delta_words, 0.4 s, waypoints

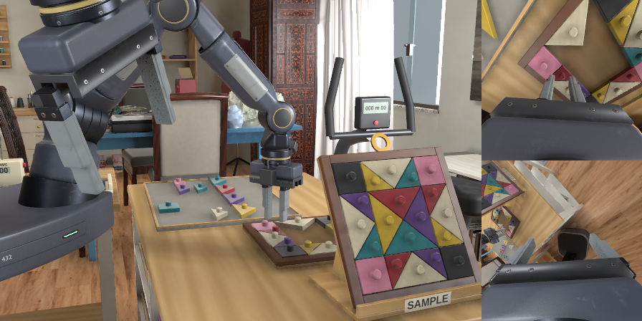R -104 72 464, 19 92 34, -41 39 -82, 110. L 76 338 1098, 0 100 0, 83 0 -56, 28. Base. Camera 1197, 0 19 98, 100 1 0

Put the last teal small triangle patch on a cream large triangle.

R right 0 L left 25 up 22 away 51 ccw 5 B500500500
